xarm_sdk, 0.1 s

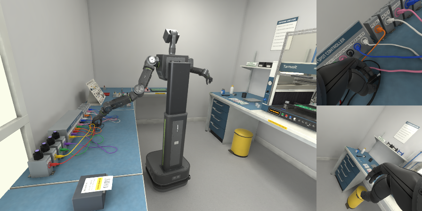R 181 -600 1102, 17 -25 -95, 26 -92 29, 28, tips 13 19 104, 20 60 105, 5 60 105, -8 34 56, -18 32 50. L -25 711 813, 9 -2 -100, -24 -97 0, 21, tips 12 -23 105, 20 -56 105, 5 -56 105, -8 -33 56, -18 -33 50. Base. Camera -1319 704 1394, 88 -37 -31, -38 -92 4
right.set_servo_cartesian([180.6, -599.6, 1101.9, 163.1, -5.0, 17.2])
right.set_gripper_position(298)
right.move_thumb(12.6, 19.0, 104.3)
right.move_index(19.6, 60.1, 105.2)
right.move_middle(5.1, 59.7, 105.2)
right.move_ring(-8.2, 33.5, 55.5)
right.move_little(-17.5, 32.4, 49.9)
left.set_servo_cartesian([-24.6, 710.7, 812.8, 179.8, -5.2, -14.0])
left.set_gripper_position(221)
left.move_thumb(12.4, -22.6, 104.5)
left.move_index(20.1, -56.2, 105.4)
left.move_middle(5.1, -56.2, 105.1)
left.move_ring(-8.2, -33.5, 55.7)
left.move_little(-18.2, -32.9, 50.2)
base.move(0.0, 0.0, 0.0)

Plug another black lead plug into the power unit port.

right.set_servo_cartesian([180.6, -599.1, 1102.2, 163.1, -4.9, 17.2])
right.set_gripper_position(299)
right.move_thumb(12.7, 18.9, 104.3)
right.move_index(19.6, 60.4, 105.1)
right.move_middle(5.7, 60.2, 105.3)
right.move_little(-17.3, 32.4, 50.0)
left.set_servo_cartesian([-24.8, 710.7, 811.6, 179.7, -5.2, -13.9])
left.set_gripper_position(197)
left.move_thumb(12.5, -25.1, 104.5)
left.move_index(20.2, -53.8, 105.5)
left.move_middle(5.1, -54.3, 105.2)
left.move_ring(-8.2, -33.5, 55.8)
left.move_little(-18.1, -32.9, 50.3)
base.move(0.0, -0.2, 0.0)
